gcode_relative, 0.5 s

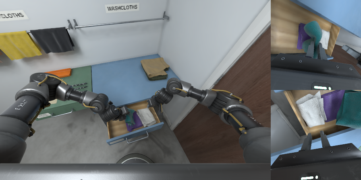R 509 -117 852, 23 24 -94, -30 94 17, 29. L 449 63 844, 40 -36 -84, 27 -83 48, 13. Base. Head 0 50. Camera 127 0 1503, 64 0 -77, 0 -100 0

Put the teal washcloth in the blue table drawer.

T2 G91 G1 X-13.0 Y37.8 Z-37.4 A3.1 B1.5 C-0.2 S6.6
